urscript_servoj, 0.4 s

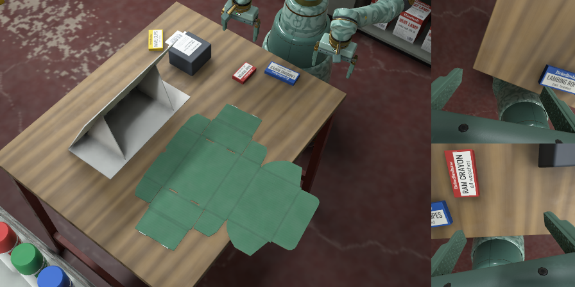R joints 79 27 -116 98 -128 71 -121, 392 -123 120, 0 0 -100, 0 -100 0, 110. L joints 26 22 -25 97 83 -138 79, 432 234 152, 0 0 -100, 0 -100 0, 110. Torso joints 456. Base. Camera 1650 408 1459, -49 -24 -84, -45 89 1
servoj([1.3841, 0.4712, -2.0254, 1.7069, -2.2357, 1.2473, -2.1183]) # right
rq_move(0) # right
servoj([0.4451, 0.3924, -0.4394, 1.6919, 1.4436, -2.4008, 1.3868]) # left
rq_move(0) # left
set_torso([0.456])
set_base([0.000, 0.000, 0.0000])

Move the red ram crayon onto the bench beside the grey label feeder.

servoj([1.3844, 0.4773, -2.0258, 1.7107, -2.2359, 1.2448, -2.1195]) # right
servoj([0.4469, 0.3898, -0.4434, 1.6937, 1.4452, -2.4061, 1.3951]) # left
set_base([0.036, 0.093, -0.0960])
